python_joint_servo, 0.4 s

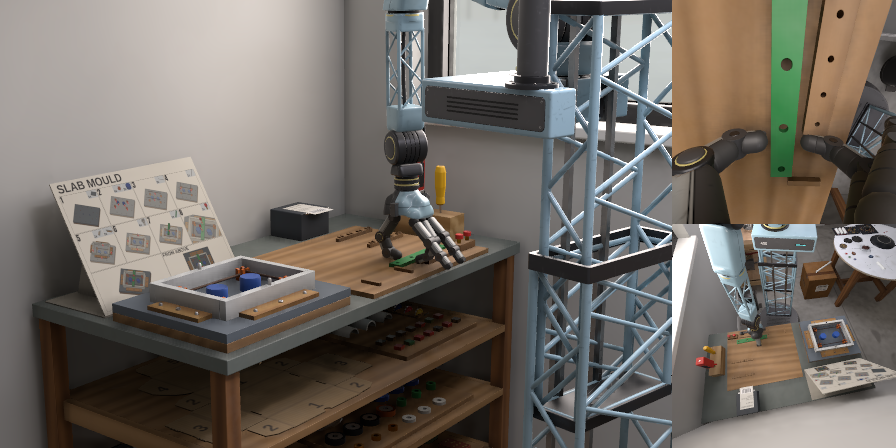R joints 11 68 -1 112 6 2 148, 558 -112 875, -4 -1 -100, -97 -25 4, 39, tips 0 -32 157, 30 125 156, 0 30 159, -30 125 157. Torso joints 826. Base. Camera -1215 1608 1543, 74 -63 -23, -64 -76 -1
arm.servo_j([0.193, 1.186, -0.021, 1.959, 0.099, 0.032, 2.592])
arm.gripper.move(0.039)
arm.move_thumb(0.000, -0.032, 0.157)
arm.move_index(0.030, 0.125, 0.156)
arm.move_middle(0.000, 0.030, 0.159)
arm.move_ring(-0.030, 0.125, 0.157)
torso.move(0.826)
base.move(0.000, 0.000, 0.000)

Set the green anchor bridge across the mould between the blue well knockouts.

arm.servo_j([0.192, 1.189, -0.022, 1.957, 0.098, 0.035, 2.591])
arm.gripper.move(0.030)
arm.move_thumb(0.000, -0.028, 0.158)
arm.move_index(0.030, 0.126, 0.157)
arm.move_middle(0.000, 0.025, 0.160)
arm.move_ring(-0.030, 0.124, 0.157)
